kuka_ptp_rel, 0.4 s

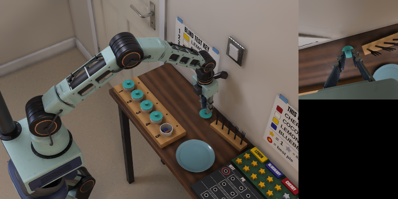R joints 14 53 6 73 -4 47 -8, 671 -115 876, 14 0 -99, -1 -100 0, 24. Torso joints 362. Base. Camera -136 -929 2164, 36 57 -74, 83 -56 -2

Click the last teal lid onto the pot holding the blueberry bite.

PTP_REL {A1 -0.13, A2 0.83, A3 -0.06, A4 -0.33, A5 -0.04, A6 -0.50, A7 0.08}
